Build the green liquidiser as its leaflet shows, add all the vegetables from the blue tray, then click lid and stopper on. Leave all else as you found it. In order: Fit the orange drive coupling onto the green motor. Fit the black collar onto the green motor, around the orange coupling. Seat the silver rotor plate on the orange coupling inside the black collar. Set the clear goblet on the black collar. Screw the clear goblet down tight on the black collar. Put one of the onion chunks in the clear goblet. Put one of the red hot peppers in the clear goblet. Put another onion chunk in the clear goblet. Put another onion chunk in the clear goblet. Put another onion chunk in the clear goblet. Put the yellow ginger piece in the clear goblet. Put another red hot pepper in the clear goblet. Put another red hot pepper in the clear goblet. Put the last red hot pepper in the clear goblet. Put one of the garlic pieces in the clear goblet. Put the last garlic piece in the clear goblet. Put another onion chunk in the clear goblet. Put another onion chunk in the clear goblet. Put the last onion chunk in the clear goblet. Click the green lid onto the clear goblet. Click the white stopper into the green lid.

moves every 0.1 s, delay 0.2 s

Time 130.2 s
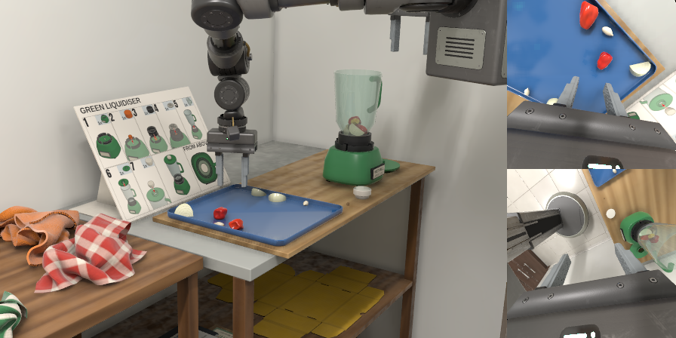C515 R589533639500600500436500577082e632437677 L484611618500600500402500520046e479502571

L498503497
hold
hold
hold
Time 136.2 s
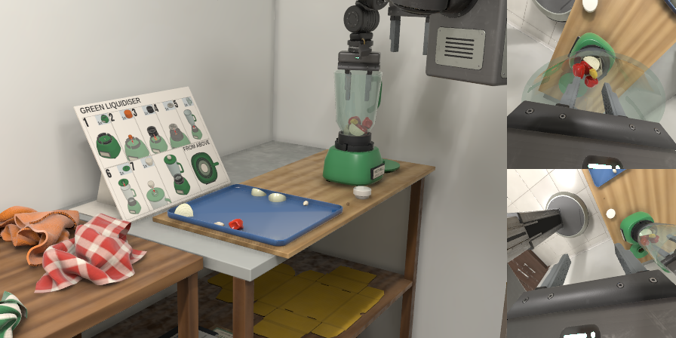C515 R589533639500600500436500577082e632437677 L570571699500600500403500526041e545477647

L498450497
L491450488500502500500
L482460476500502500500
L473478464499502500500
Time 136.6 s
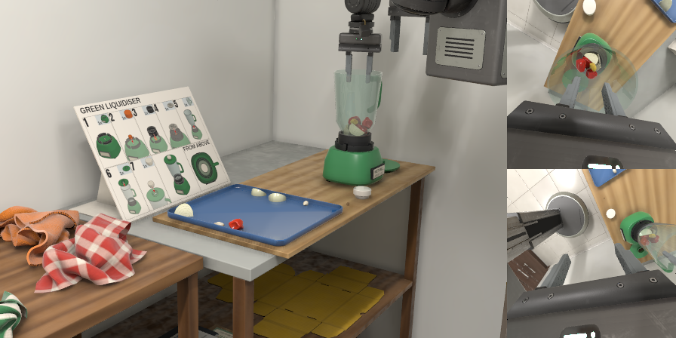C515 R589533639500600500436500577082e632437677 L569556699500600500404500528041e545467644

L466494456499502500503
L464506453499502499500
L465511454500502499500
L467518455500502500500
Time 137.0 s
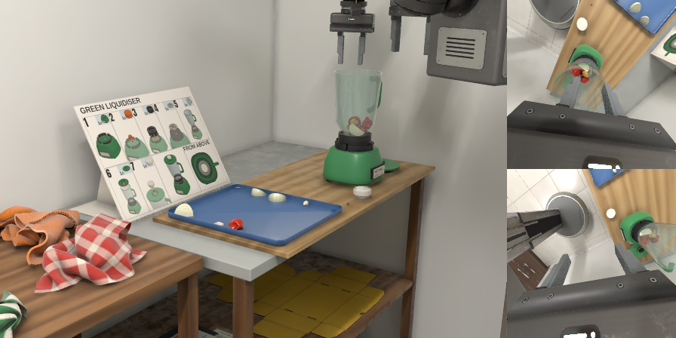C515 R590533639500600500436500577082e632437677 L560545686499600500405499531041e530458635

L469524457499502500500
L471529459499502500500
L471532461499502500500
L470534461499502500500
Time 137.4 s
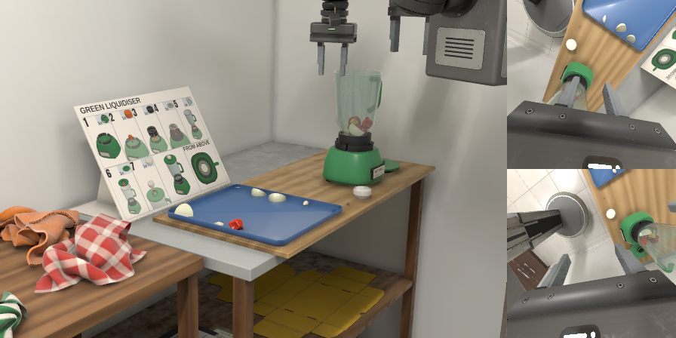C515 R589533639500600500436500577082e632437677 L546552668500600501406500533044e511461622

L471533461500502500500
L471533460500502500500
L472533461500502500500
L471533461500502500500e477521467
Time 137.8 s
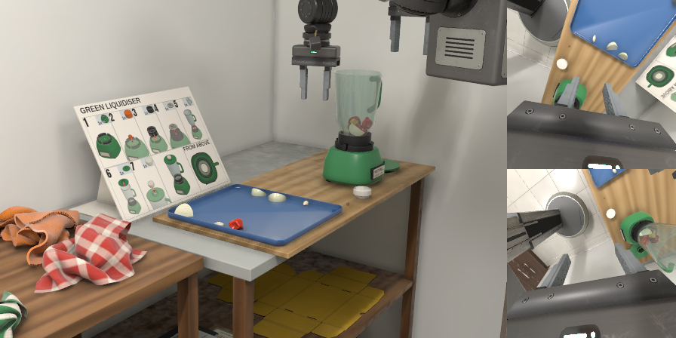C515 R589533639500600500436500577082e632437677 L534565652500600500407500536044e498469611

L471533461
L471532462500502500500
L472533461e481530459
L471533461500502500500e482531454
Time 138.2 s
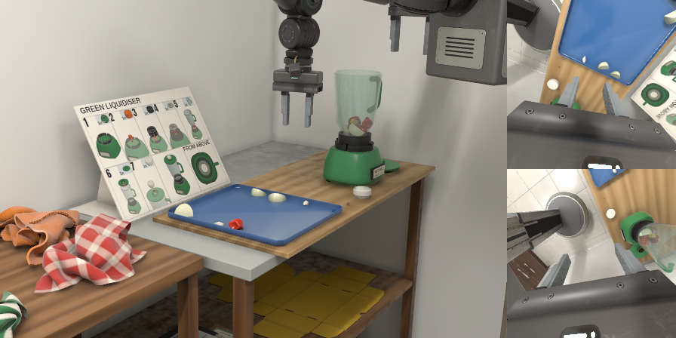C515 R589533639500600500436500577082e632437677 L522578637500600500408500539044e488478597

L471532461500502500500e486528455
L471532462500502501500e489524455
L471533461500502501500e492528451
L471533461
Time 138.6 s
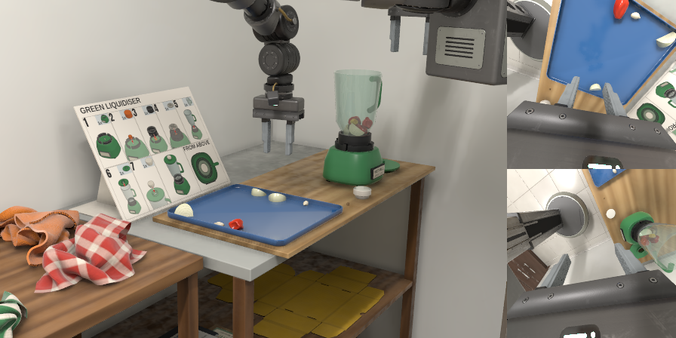C515 R589533639500600500436500577082e632437677 L510592621501600500409500541044e480490579

L471533461500502500500
L472532462
L474530464500502500500
L479524471e502511471
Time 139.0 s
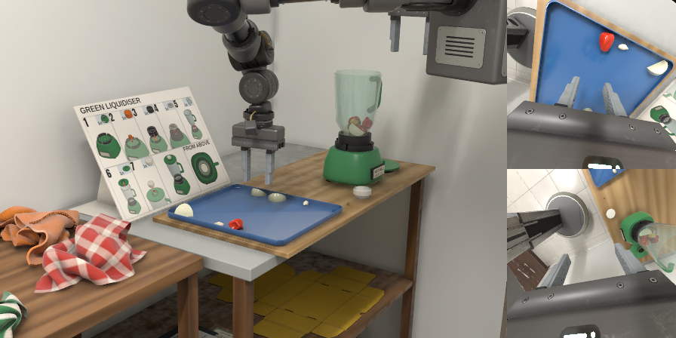C515 R589533639500600500436500577082e632437677 L499605605500600500410500544044e478499561

L485516480e502509478
L492508490
hold
hold
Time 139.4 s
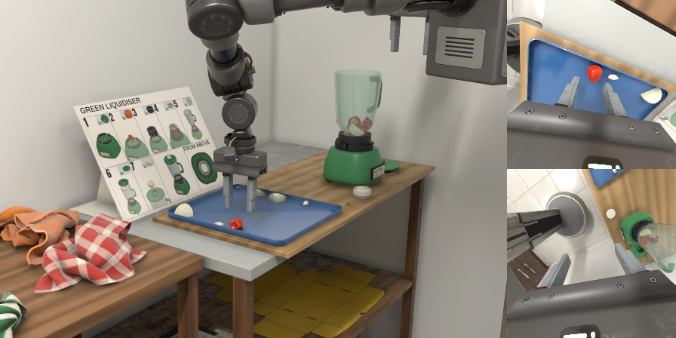C515 R589533639500600500436500577082e632437677 L490616593500600500411500545044e479504549

hold
hold
hold
L501500500
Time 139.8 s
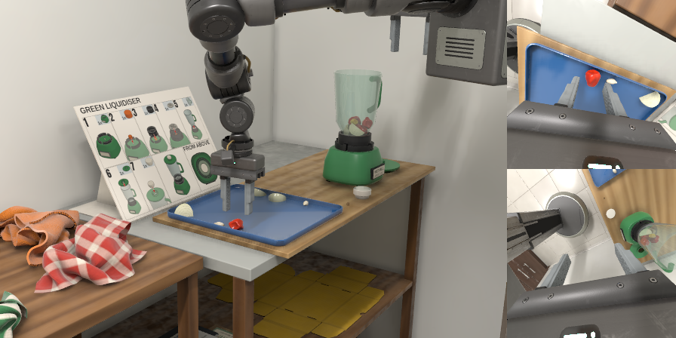C515 R589533639500600500436500577082e632437677 L489616592500600500411500545044e479505549

hold
L501500501500501500500
hold
hold
hold
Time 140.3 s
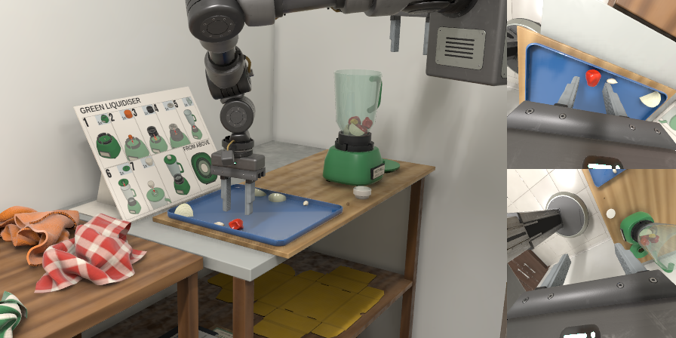C515 R589533639500600500436500577082e632437677 L489616593500600500411500546044e479505549

L500510500
L500520500
L500524500
L499521500
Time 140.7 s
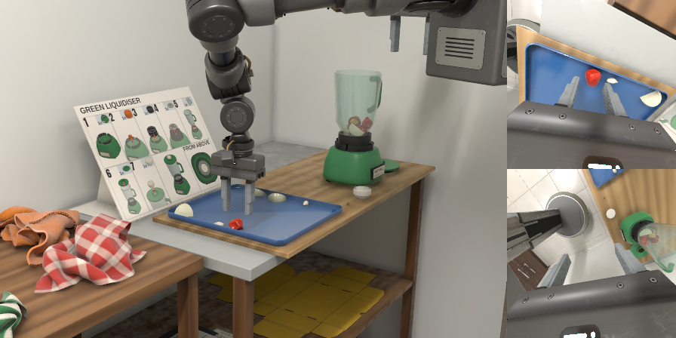C515 R589533639500600500436500577082e632437677 L489617593500600500411500546044e479505549

L500513500
hold
hold
L501499500500500500480
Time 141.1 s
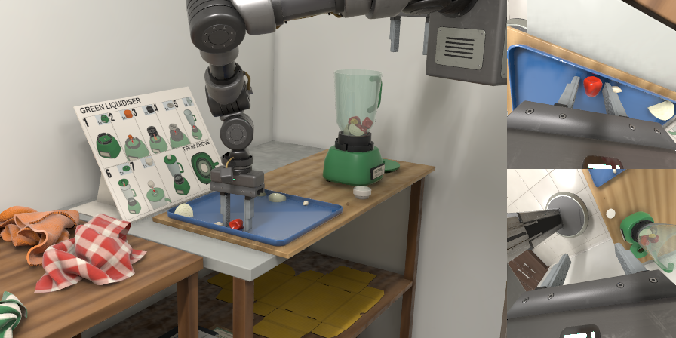C515 R589533639500600500436500577082e632437677 L489626593500600500411500546044e479510553

hold
L500500500
hold
hold
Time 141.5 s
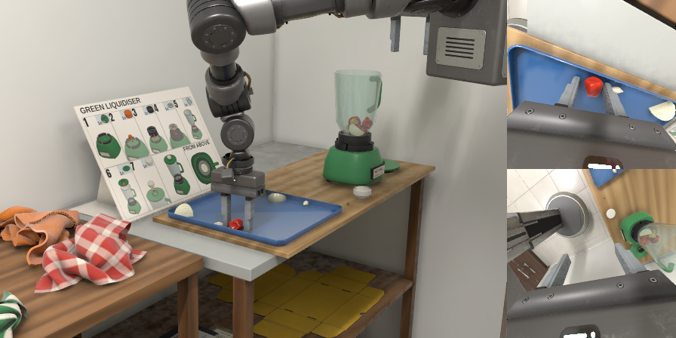C515 R589533639500600500436500577082e632437677 L489626593500600500411500546037e479510553

L500500500500500500492
hold
hold
L500487500500500500504
L501474501
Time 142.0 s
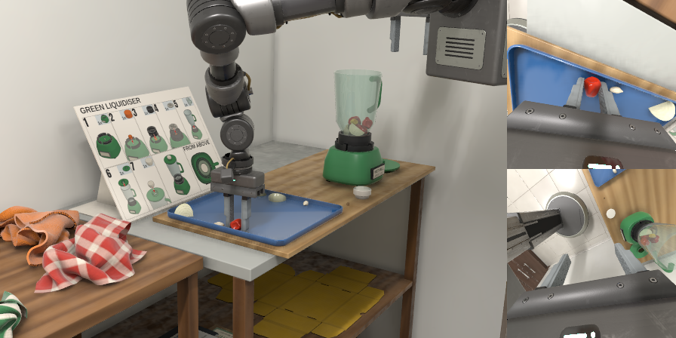C515 R589533639500600500436500577082e632437677 L489626593500600500411500546028e479510553

L506460508
L513456516
L520458526
L526464535e497485531
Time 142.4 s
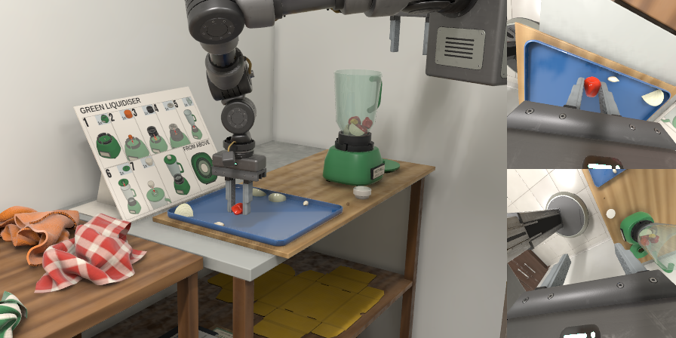C515 R589533639500600500436500577082e632437677 L490615595500600500411500546027e479505550

L529468540e498486541
L530468541e500486544
L531468540500500500500e503485546
L530469539
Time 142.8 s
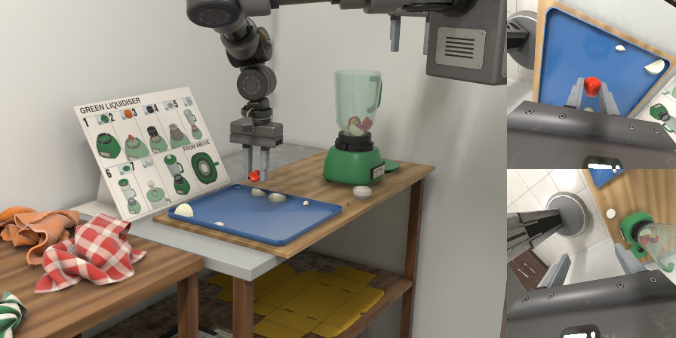C515 R589533639500600500436500577082e632437677 L500600608500600500411500546027e478499559

L530469538
L530469539
L529469539
L529469540e519470549
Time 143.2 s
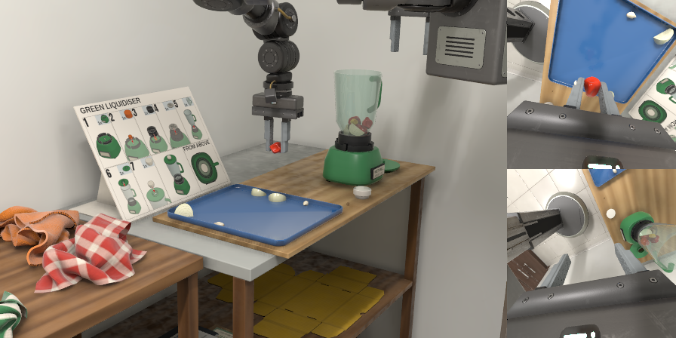C515 R589533639500600500436500577082e632437677 L513587624500600500411500546027e480493578

L530469540e522465547
L530468539e524468543
L531468538e527468540
L530468539e530467538
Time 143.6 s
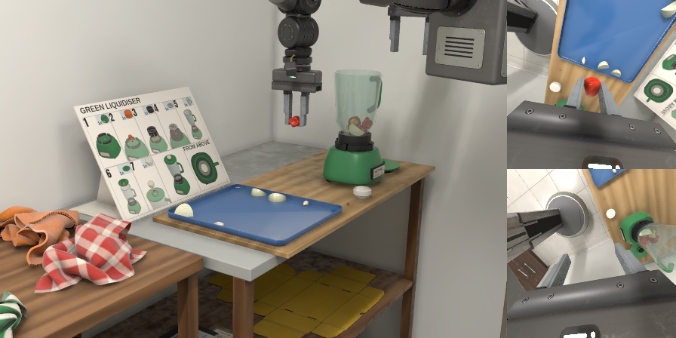C515 R589533639500600500436500577082e632437677 L524575640500600500411500546027e487482597

L529469539
L529469539
L529469539e534475530
L530469540e539470529
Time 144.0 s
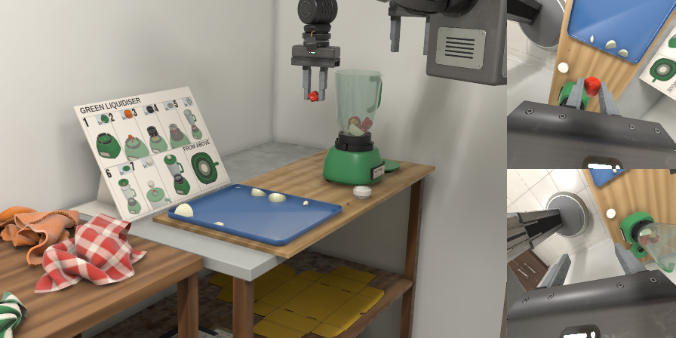C515 R589533639500600500436500577082e632437677 L537562656500600500411500546027e498470612

L531471540e541474528
L532473541
L532478543
L532483544
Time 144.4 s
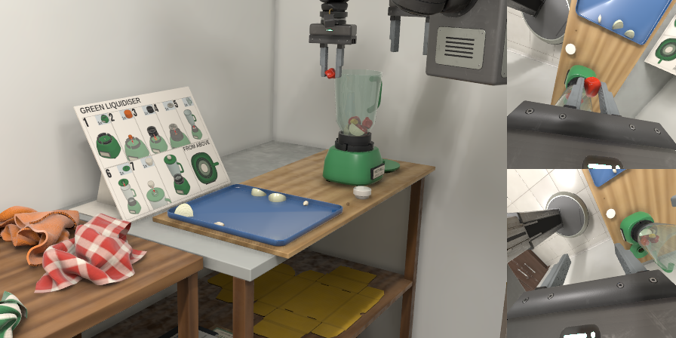C515 R589533639500600500436500577082e632437677 L549550672500600500411500546027e513460623

L534493545
L534502544
L528521536
L520537527
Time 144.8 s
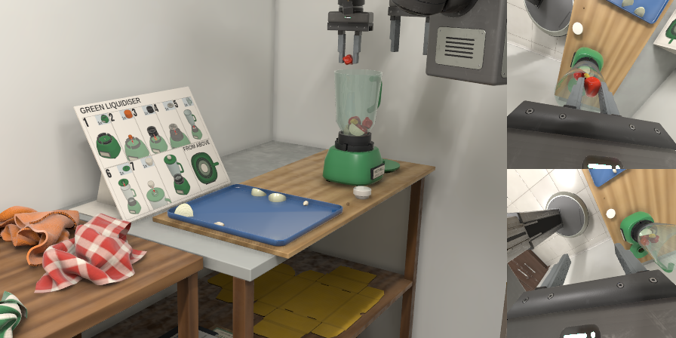C515 R589533639500600500436500577082e632437677 L562544690500600500411501546027e532457635

L510550515
L502552506
L498544500
L498531498500500500516
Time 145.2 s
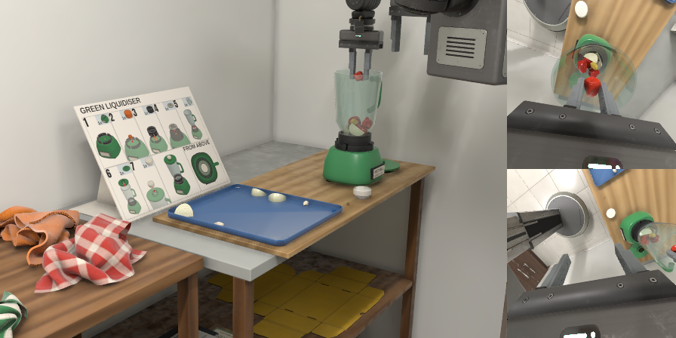C515 R590533639500600500436500577082e632437677 L570559699500600499411500546027e546468645

L500516499
hold
hold
hold
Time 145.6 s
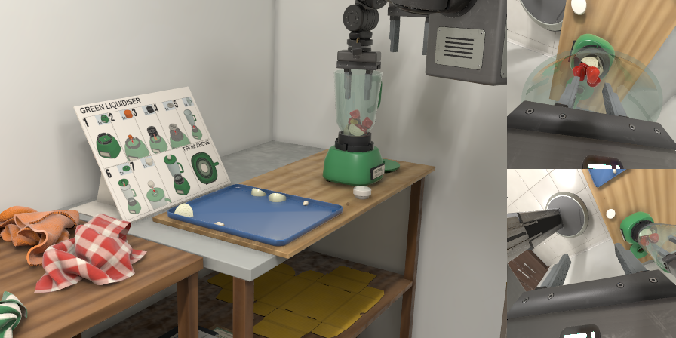C515 R589533639500600500436500577082e632437677 L570570699500600499411500546043e546477647

hold
hold
hold
L500500499
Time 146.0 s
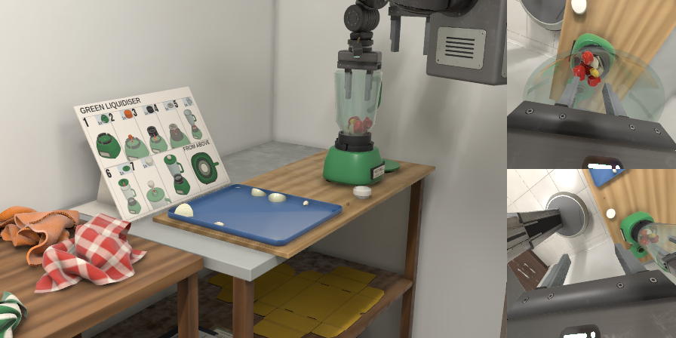C515 R589533639500600500436500577082e632437677 L570570699500600500411500546043e546477647

hold
hold
L499500500
hold
hold
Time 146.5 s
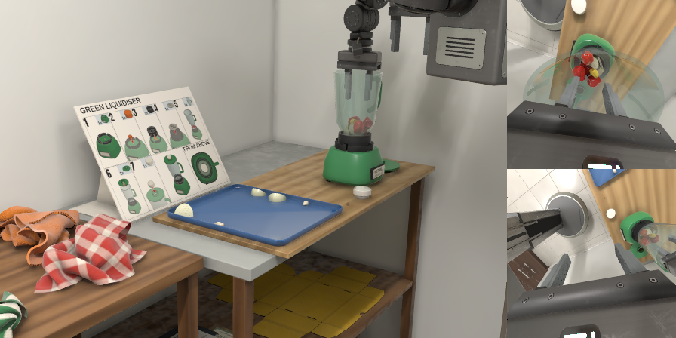C515 R589533639500600500436500577082e632437677 L570570699500600500411500546043e545477647

L500486500500499500500
L501471500
L500455499
L499449495500499500500
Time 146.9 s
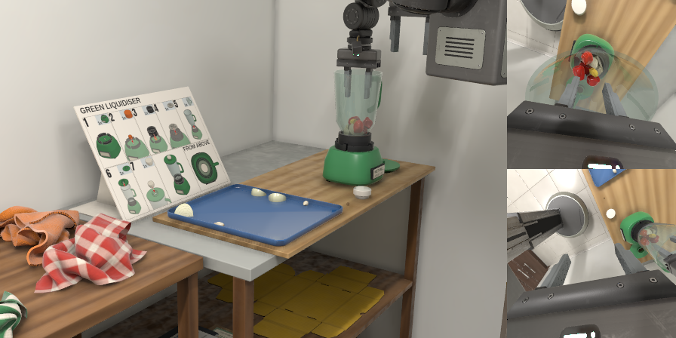C515 R589533639500600500436500577082e632437677 L569567699500600500411500545043e545477647

L490451485
L482463471500498500500e471464476
L474481458
L469496451500498500483
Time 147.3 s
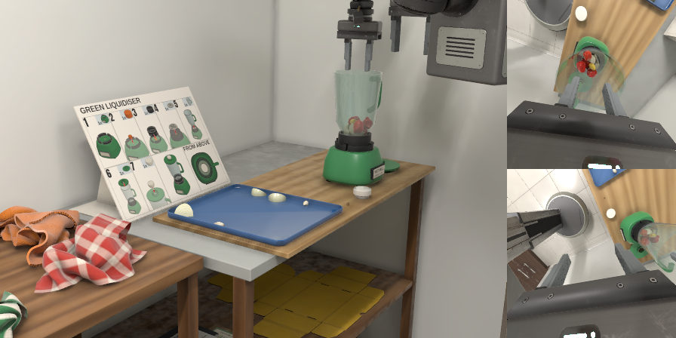C515 R590533639500600500436500577082e632437677 L567548695500600500410500544043e543464642

L468511450
L470521453499499499500
L475534459499499499500
L480542466499498500500
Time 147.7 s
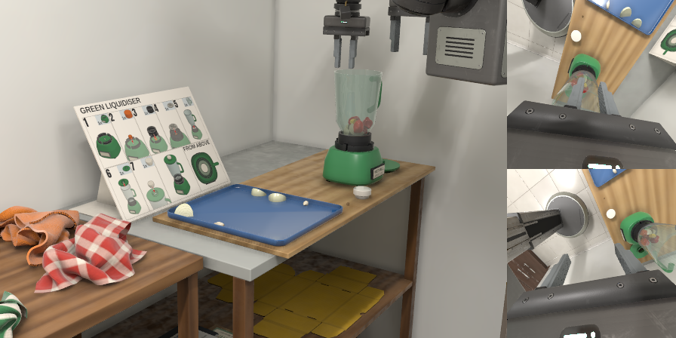C515 R589533639500600500436500577082e632437677 L555548677500600501409499542026e524457630

L483548471
L484551473e479531492
L484552474500499500500e481533492
L483551474500498500500e482534491
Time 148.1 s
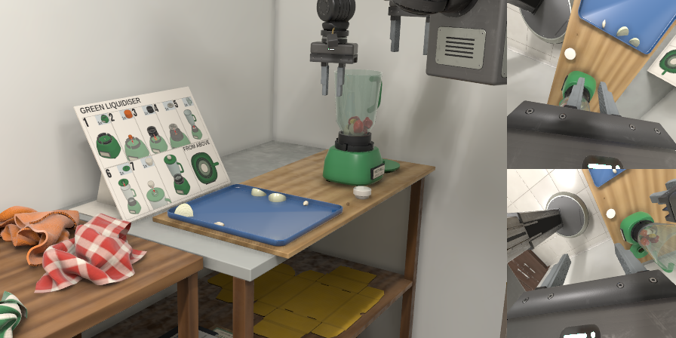C515 R589533639500600500436500577082e632437677 L547565663500600500409500540026e510467624

L483551473
L484550474500499500500
L484551474500499500500
L484551474500498500500
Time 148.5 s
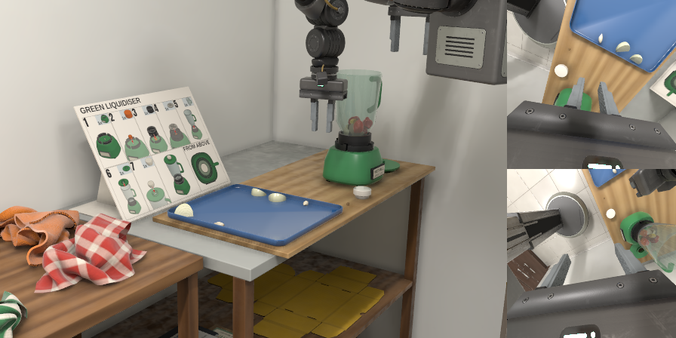C515 R589533639500600500436500577082e632437677 L540586652500600500408500539026e502481620

L485550475e484544478
L485548475e486542477
L487538480501499500500e491533481
L491526486
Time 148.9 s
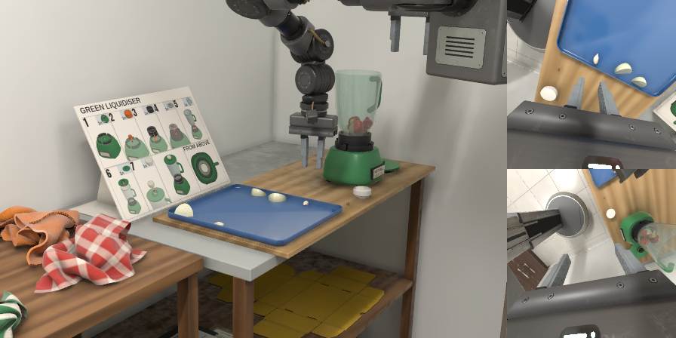C515 R589533639500600500436500577082e632437677 L534607642500600499407500537026e496497613

L496513493
hold
L501500500
hold
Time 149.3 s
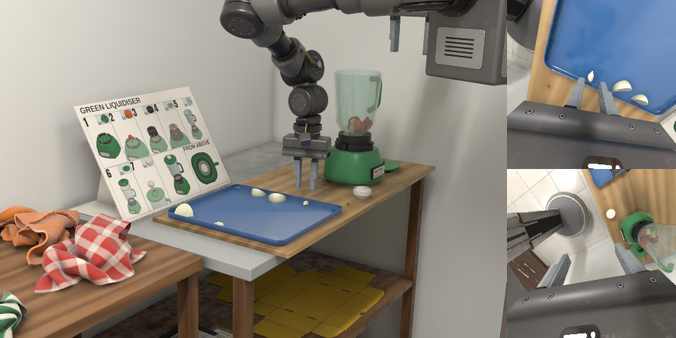C515 R589533639500600500436500577082e632437677 L530616637500600500407500536026e493507607

L500500500
L500502500500501500503
L501505501500504500500
L501511501500507500500
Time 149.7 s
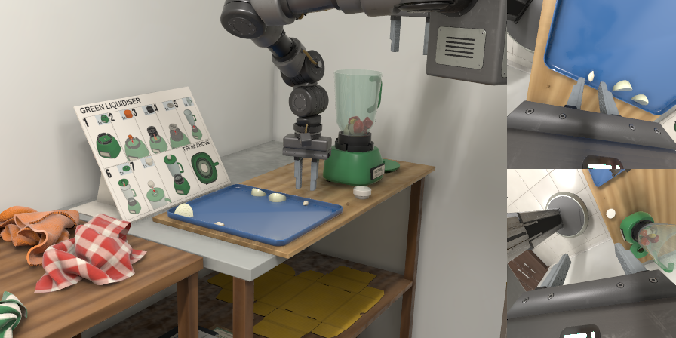C515 R589533639500600500436500577082e632437677 L530616637500600500407500536026e493507607

L501517502500508500500
L501520501500506500500e503519498
L500520500e503523495
L499514499e502518495
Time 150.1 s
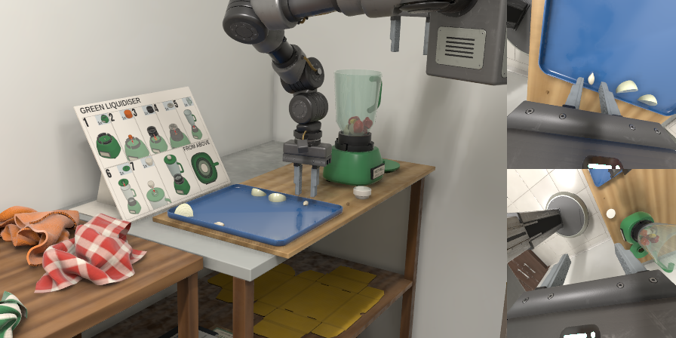C515 R589533639500600500436500577082e632437677 L531622638500600500410500545029e495510608

L500507500
hold
hold
L500500500500500500478
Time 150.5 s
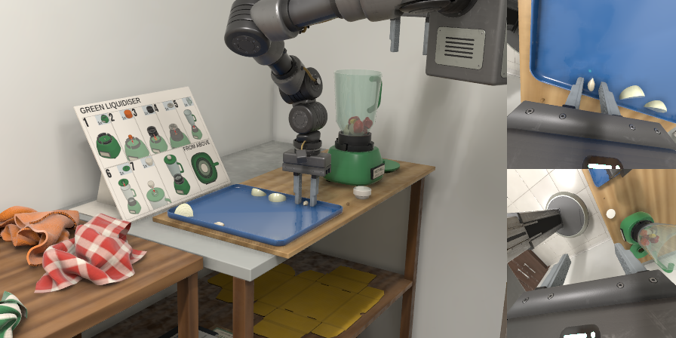C515 R589533639500600500436500577082e632437677 L530626638500600500411500546029e495517607

L500500500
hold
hold
hold
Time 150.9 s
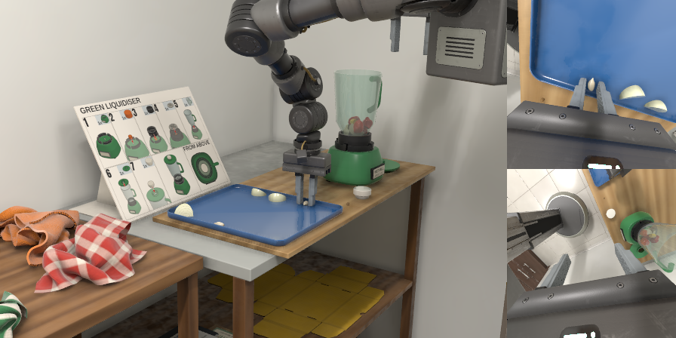C515 R589533639500600500436500577082e632437677 L531626638500600500411500546014e495517607

hold
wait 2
L500487500
L500473501
L503457505
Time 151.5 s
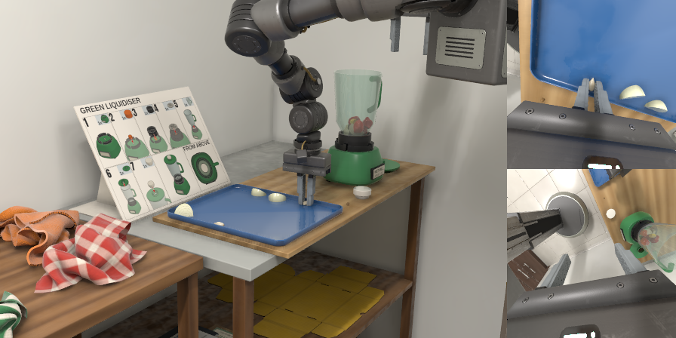C515 R589533639500600500436500577082e632437677 L531626638500600500411500546011e495517607

L507450510
L512447518
L516450524e510462522
L518451528e515462526
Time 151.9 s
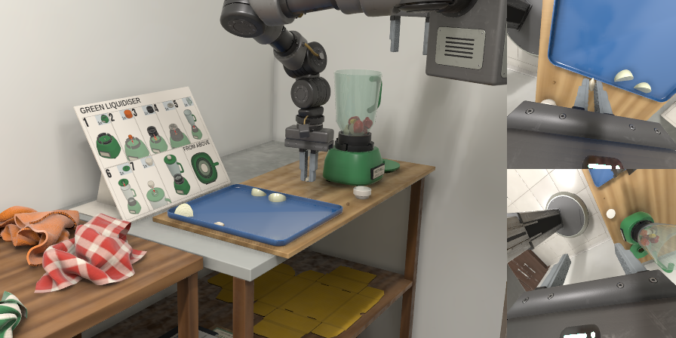C515 R589533639500600500436500577082e632437677 L532609640500600501411500546011e493507607

Re500500500 L518451528e516464523
L518451528
L517452527
L517452528
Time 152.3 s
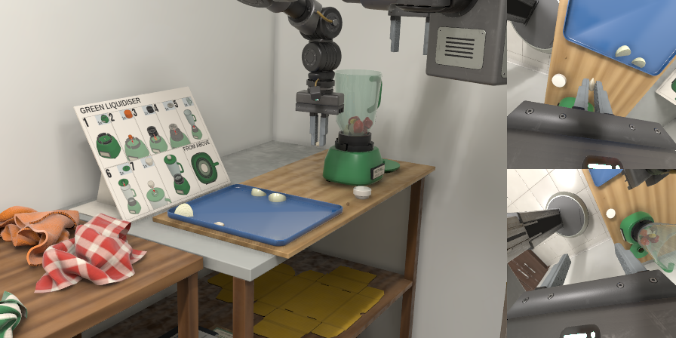C515 R589533639500600500436500577082e632437677 L539589651500600500411500546011e498492616

L518451527e523460517
L518452528e527455516
L518452528e528458514
L519453529
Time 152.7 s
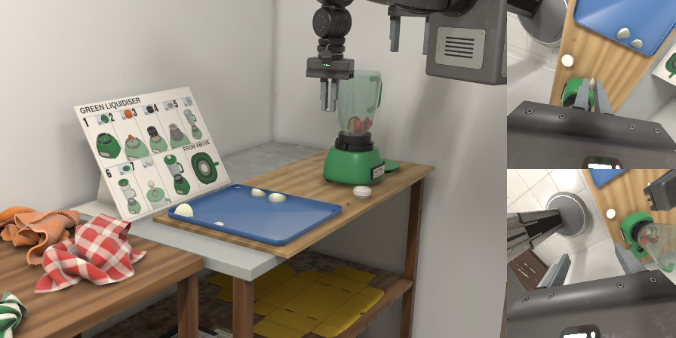C515 R589533639500600500436500577082e632437677 L546569662500600500411500546011e505478622

L520454532500500500500e533466514
L522463536e541468517
L526470541
L529483545
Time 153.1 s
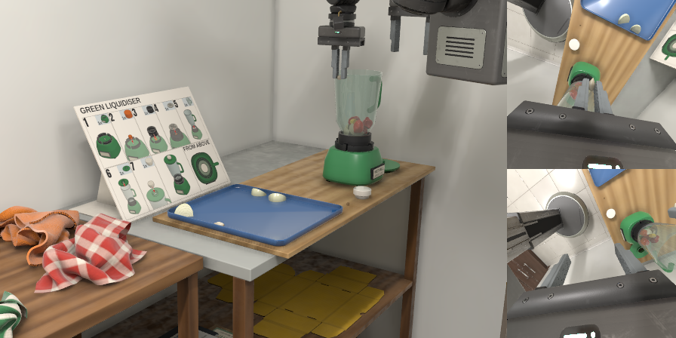C515 R589533639500600500436500577082e632437677 L554550675500600500411500546011e517462628

L530496547
L525518541
L519536532
L510549517
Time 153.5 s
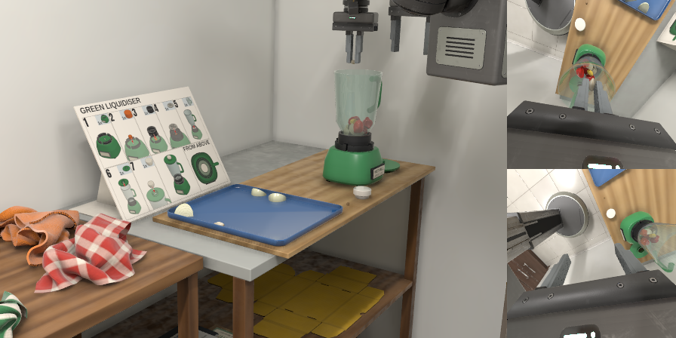C515 R590533639500600500436500577082e632437677 L566545693500600499411501545011e537457638

L503552506
L499545500
L499532499501500500516
L500517499
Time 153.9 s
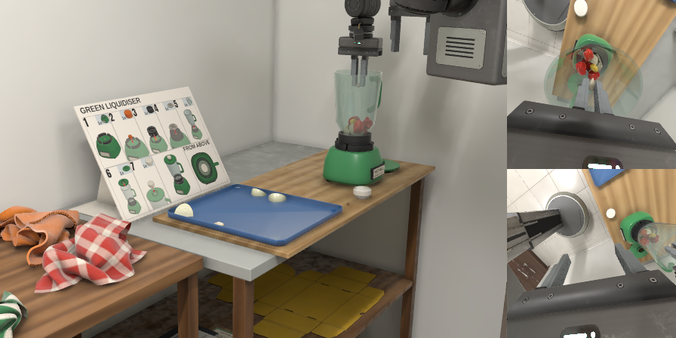C515 R589533639500600500436500577082e632437677 L570564699500600500411500546011e546470645

hold
L501501500
hold
hold
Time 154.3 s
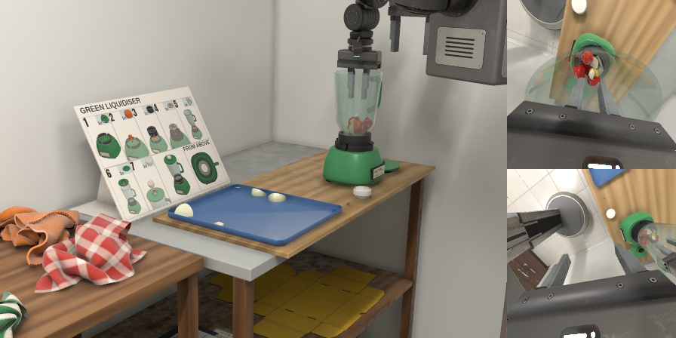C515 R589533639500600500436500577082e632437677 L570570699500600500411500546027e546476647

hold
hold
hold
L500487500
L500472500
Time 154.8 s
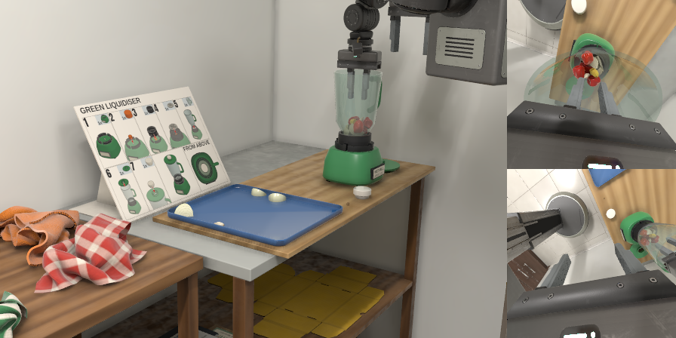C515 R589533639500600500436500577082e632437677 L570570699500600500411500546027e546476647

L500456499500501500500
L498449496
L488452487500501500500
L477463475500501500500
